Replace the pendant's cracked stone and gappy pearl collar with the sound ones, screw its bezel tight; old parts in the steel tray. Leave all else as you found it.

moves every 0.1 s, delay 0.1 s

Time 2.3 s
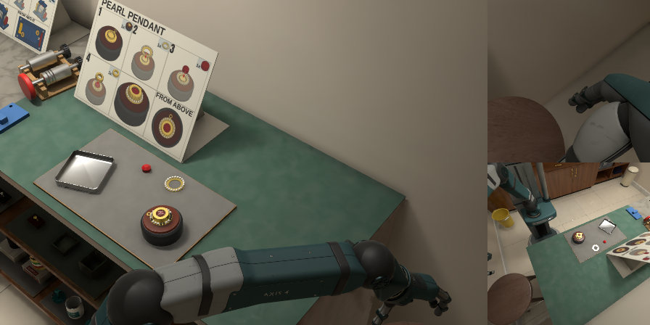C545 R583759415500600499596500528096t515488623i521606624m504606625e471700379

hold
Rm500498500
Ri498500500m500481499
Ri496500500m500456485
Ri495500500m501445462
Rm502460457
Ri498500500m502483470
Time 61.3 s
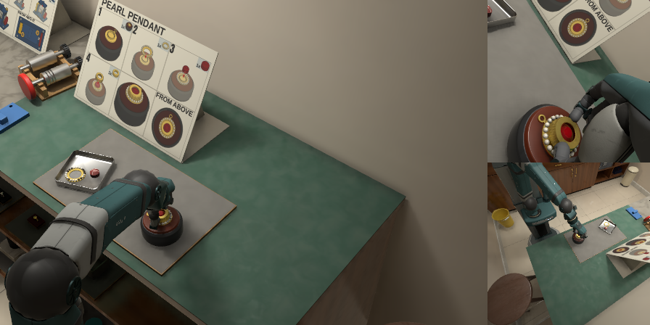C545 R461779489500600500525500597019t516523606i517569608m507544563e437692382

hold
R500503500
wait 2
Rt500503499i501495498
Rt501500500i500499500
Rt500498500i500502500
Rt499495500i499504500
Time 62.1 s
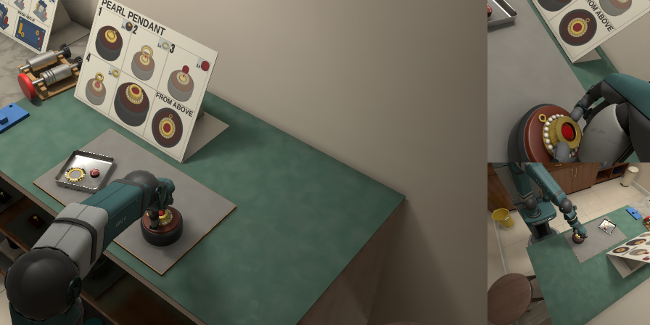C545 R461780489500600500525500597020t517522606i517570608m507544563e437692382

Rt498491504i498512502m500499503
Rt498488509i498514506m500499506
Rt499493505i499514506m500499507
Rt500497503i500505504m500500506
Rt499500500i500499501m500501505
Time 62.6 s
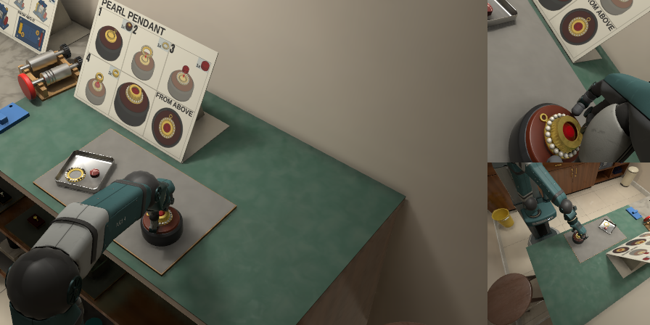C545 R461780489500600500525500597039t515511613i515586614m507543570e437692382

Rt501500500i500497500m500501504
Rt501500500
hold
R500497500i500499500
R500493500t499500500
R499490498500498498500
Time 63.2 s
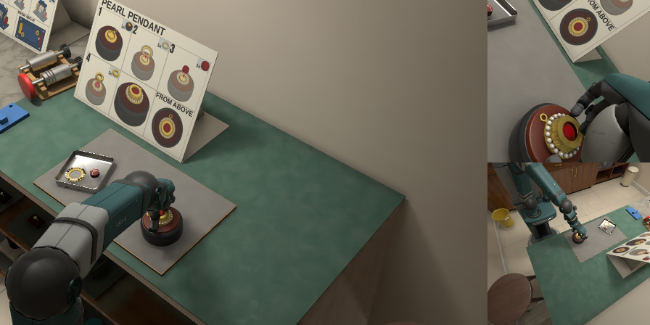C545 R461779489500600500525500597038t516511613i515583615m507544574e437691382

R498490496499494496500
R497491493499490493500
R496492491499487491500
R495494490499486490500
R495496490499486490500
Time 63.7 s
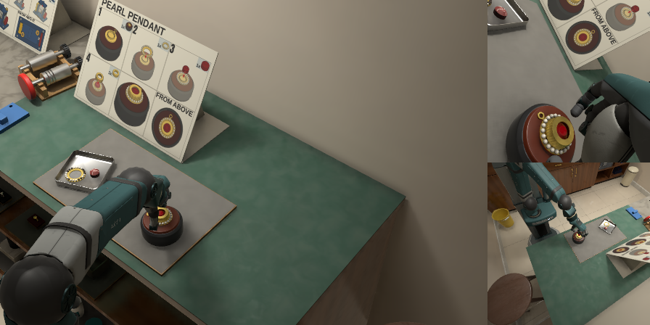C545 R460775486511599500510499599037t515511613i515583615m507544574e436691376

R495498490499487491500
R496499490499487491500
R497501492500490492500
R498504495500493495500
R498507497
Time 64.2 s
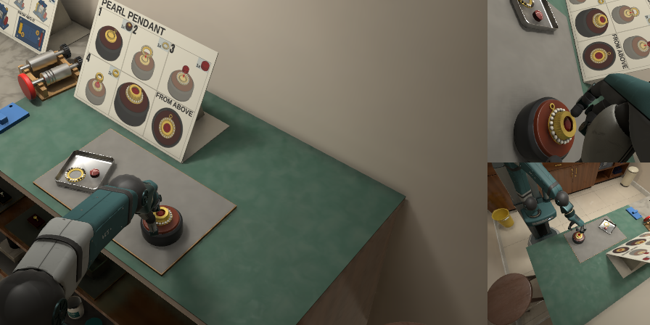C545 R459774481526596503489500599037t515511613i515583615m507544574e434690371

R499508499500499499500
R500506500
R500505500
hold
hold
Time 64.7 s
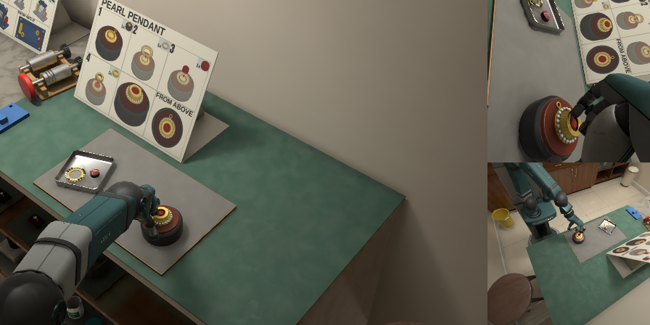C545 R459776481527596505487499599037t515511613i514582614m507544574e434690371

Ri501501501
R502504502
R504505506
R507505509499501500500i501502502
R510505508499502500500
R513505504498503500500i500504502
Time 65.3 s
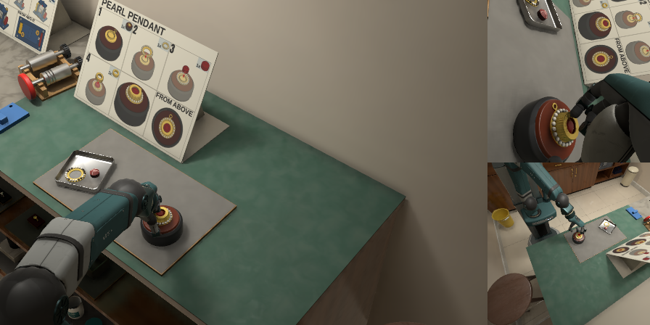C545 R460776484527596505488498599036t515511613i516580613m507544574e435691374

R514505500498503500500i500505502
R514506496498503500500
R513506492498503500500i500504502
R511506489498503500500
R508506487
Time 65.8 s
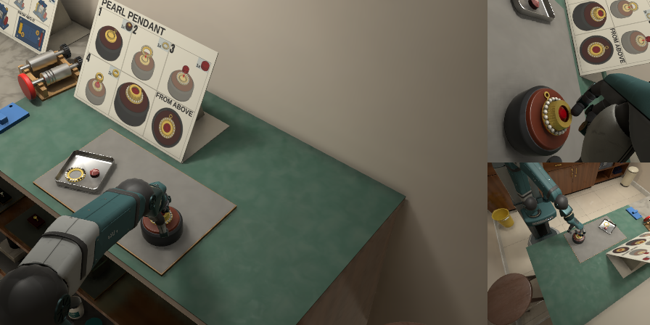C545 R465776482528596504492498600039t515511613i515585614m507544574e435691374

R504506486i500501502
R501506485i500499502
R497506487i501496502
R493506490498499501500i502494501
R489506494497497500500i502493501
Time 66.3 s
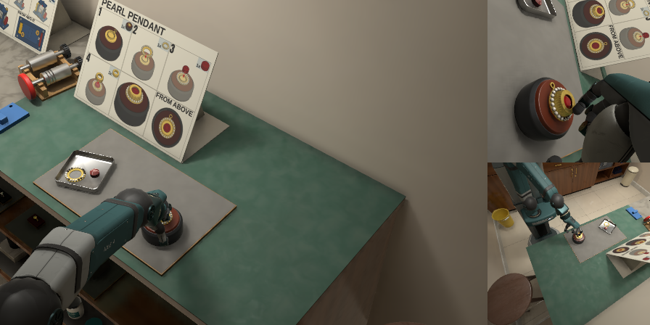C545 R464776477527596504493497600039t515511613i514587615m507544574e434690368

R488506498497496500500i502494501
R489506503497497500500i502496501
R491506506498497501500
R493506509i502497500
R495506511498498500500
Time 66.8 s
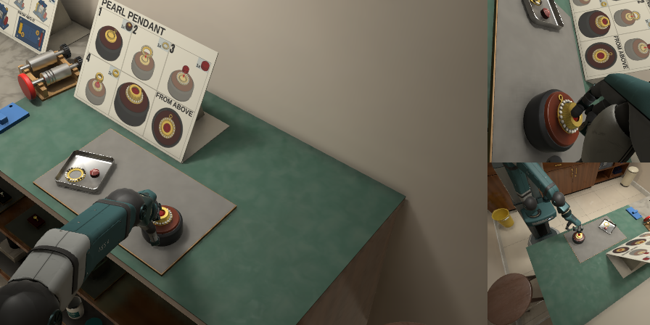C545 R459776479527596506488498599037t515511613i514581614m507544574e434690369

R499506512i502499501
R502506512i502501501
R506506510498501500500
R510505508498502500500i501506502
R514505504498503500500i500507503
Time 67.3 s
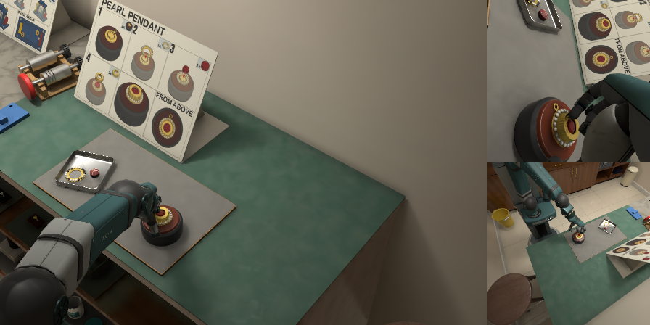C545 R460776484527596505488498599035t515511613i517578613m507544574e435691374

R516506500498503500500i499507503
R515506495498503500500i499505503
R513506492498503500500i499505502
R511506489498503500500
R508507487
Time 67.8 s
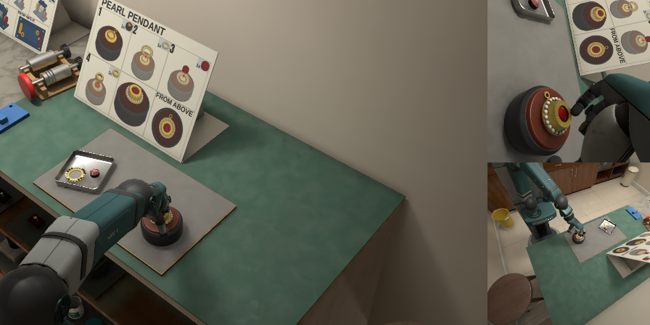C545 R465776482528596504492498600039t515511613i516585614m507544574e435691374

R504506486i499501502
R501506485i500499502
R497506487i501496501
R493506490497499501500i502493501
R489507494497497500500i502492500
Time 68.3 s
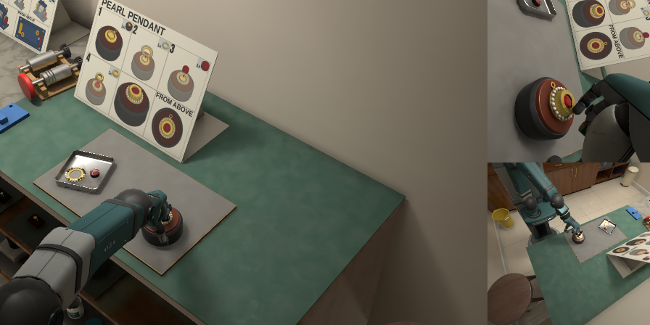C545 R464776477527596504493498600039t515511613i514587615m507544574e434690368

R487507498497496500500i502494500
R489507502498497500500i502495501
R491506506498497501500
R493506509i502496501
R495507512497498500500
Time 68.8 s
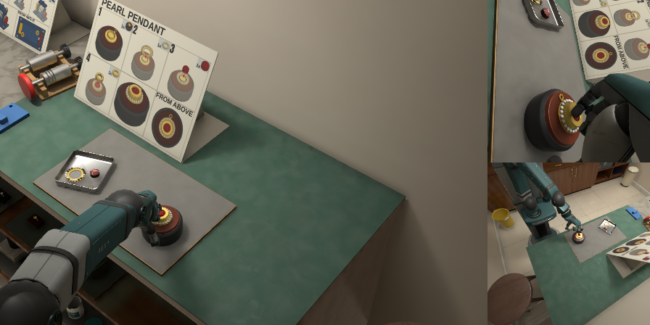C545 R459776479527596506488498599037t515511613i515581614m507544574e434690369

R499507512
R502507512
R506507510498501500500i502504502
R511506508i501507503
R514506504498503500500i500509503
